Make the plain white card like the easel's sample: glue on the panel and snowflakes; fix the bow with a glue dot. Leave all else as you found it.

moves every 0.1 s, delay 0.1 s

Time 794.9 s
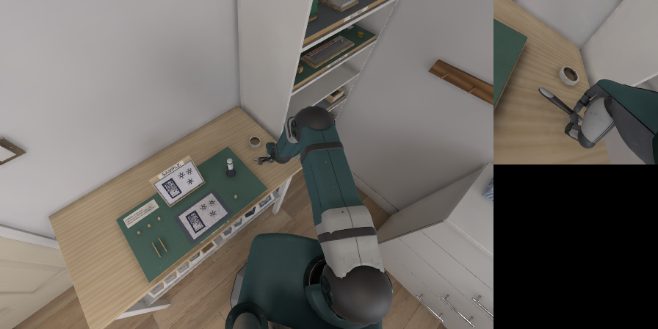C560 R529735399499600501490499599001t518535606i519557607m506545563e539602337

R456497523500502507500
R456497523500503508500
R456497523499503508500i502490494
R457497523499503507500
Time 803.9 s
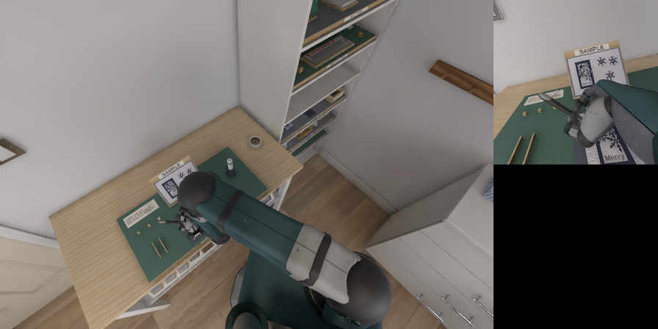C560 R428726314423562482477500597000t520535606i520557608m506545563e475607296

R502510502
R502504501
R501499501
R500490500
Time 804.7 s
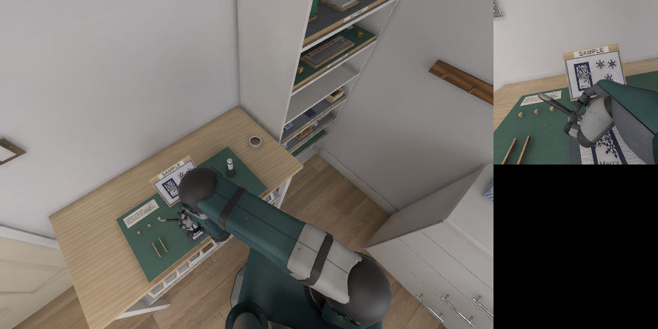C560 R430724316427566483476498597000t520535606i520557608m506545563e476605297

R511499507508494487500
R511501507507493487500t500514493i501487492
R511501508507493486500
R511500508507492486500
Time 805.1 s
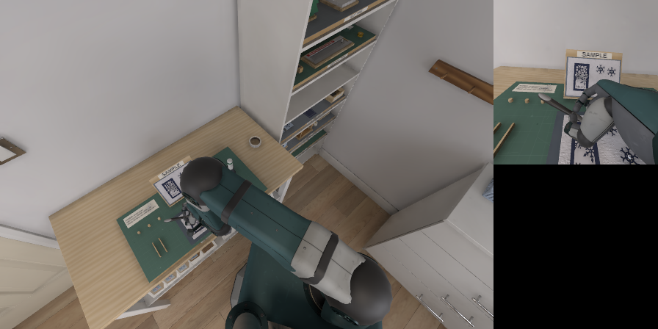C560 R435725319443581485466494594000t520535606i520557608m506545563e479598299

R512501508506492487500
R512501508506492487500t502514491
R512501508505491487500
R511501508505491487500
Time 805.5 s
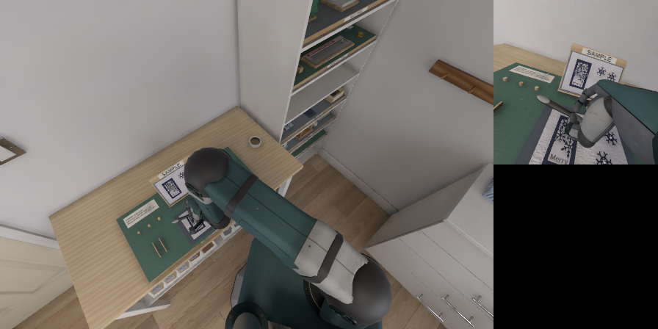C560 R441725322462592487453493588000t519535608i520555607m506545563e482593302

R511501508505490487500
R511501508504490487500t501516490i500490495
R511501507503491488500
R508501505502493491500
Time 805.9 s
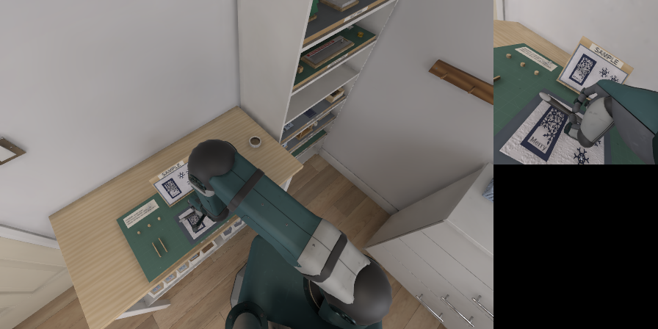C560 R446726326483598489440498580000t520534608i523553605m506545563e484589303

R505501504502495495500t502516488
R503501503501497497500t501510495i497494498
R502500502500498498500t499501503i495501504m500499511
hold
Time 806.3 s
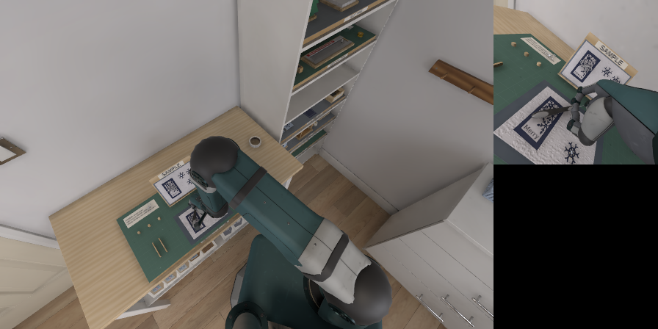C560 R449727327491599491434501576000t518541604i523550604m506545563e486588304

R500500500500500500500t500501500i498500501
R500500500t501509494i501492495m500500501
Rt502513491i502488492m500500497
Rt502508495i501493496
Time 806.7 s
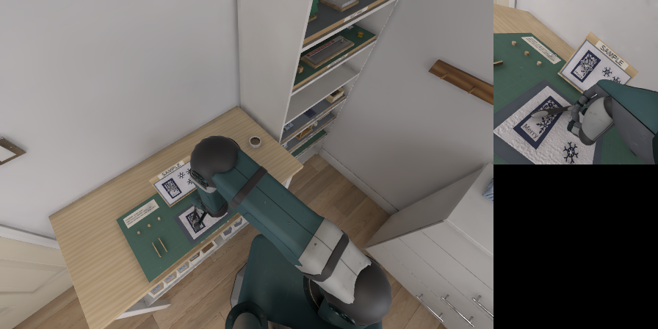C560 R449727327492599491434501575000t517541606i521551607m506543573e486588304

Rt501502499i498499499m500500497
Rt501501499i499500500m500500497
Ri498500500m500500497
Rt501501499
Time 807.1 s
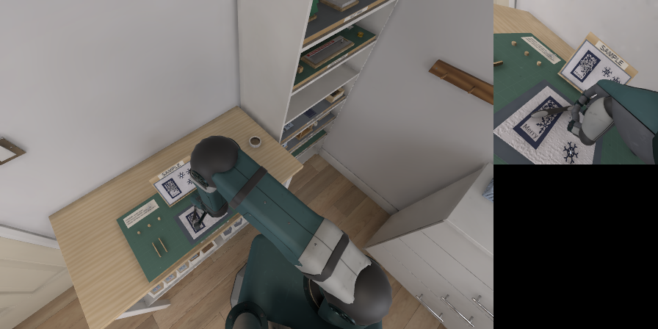C560 R449727327492599491434501575000t517541606i520551607m506543568e486588304

hold
R500500500502497499500t500499499i500502500m500500501
R498501501504494498500t500493501i499509500m500500504
R497502502506490497500t500488500i499515501m500500506
R496503502508488496500t500487502i498514501m500500506
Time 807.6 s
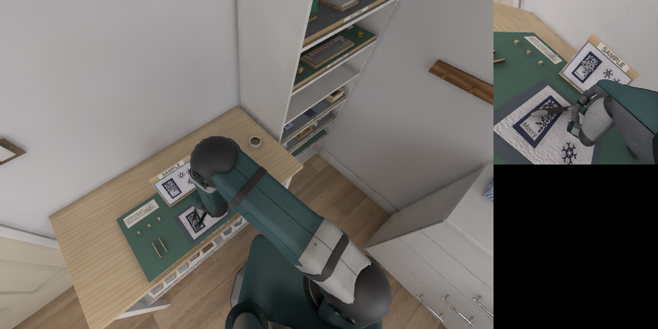C560 R449727328493600493431500572000t517538606i520554607m506543569e485588304

R496503502509486495500
R496503502509486495500t500496500
R496503502509486495500t500499499
R496503502510486495500
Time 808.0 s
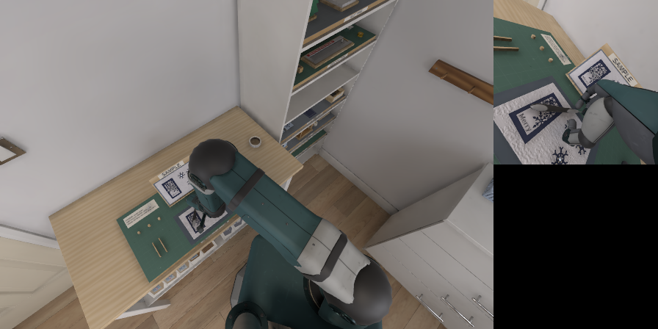C560 R447728329501600506418497557014t517526608i518568608m506543574e484590304

R496503502510486495500t500501499i499499499
R495503502510486495500t500501500
R496503502510486495500
R497504502510487495500
